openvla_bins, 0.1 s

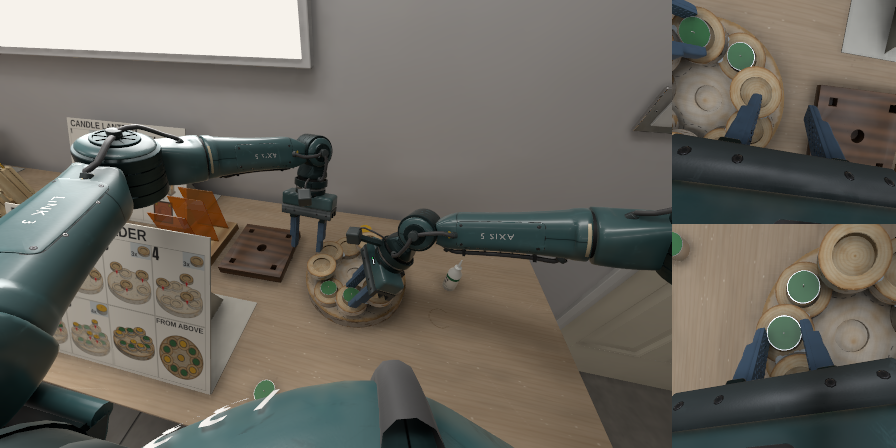R 38 147 538, -50 67 55, -7 -67 74, 36. L -67 45 581, -10 93 36, -96 -19 22, 49. Base. Head 12 42. Camera 546, 0 -74 -67

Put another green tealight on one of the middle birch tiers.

128 128 128 128 128 128 59 128 128 128 128 128 128 115 128 128 128 128 128
